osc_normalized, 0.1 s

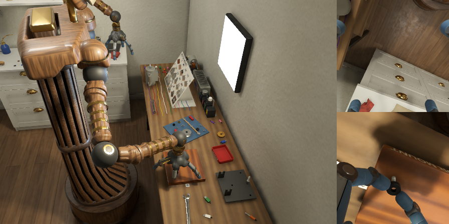R 419 -562 883, 0 0 -100, 55 84 0, 19, tips 0 -19 163, 131 0 168, 1 20 163, -131 0 168. L 330 528 1127, 0 0 -100, -49 -87 0, 195, tips 0 110 179, 110 0 179, 0 -110 179, -110 0 179. Base. Camera 18 -1461 2166, 27 72 -64, 94 -33 2

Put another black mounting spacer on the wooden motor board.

[0.002, -0.003, -0.021, 0.000, 0.000, 0.000, 0.96, 0.000, 0.000, 0.000, 0.000, 0.000, 0.000, 0.000, 0.000, 0.000, 0.000, 0.000, 0.000, 0.000, 0.000, 0.000, 0.000, 0.000, 0.000, -1.00, 0.000, 0.000, 0.000, 0.000, 0.000, 0.000, 0.000, 0.000, 0.000, 0.000, 0.000, 0.000, 0.000, 0.000, 0.000]
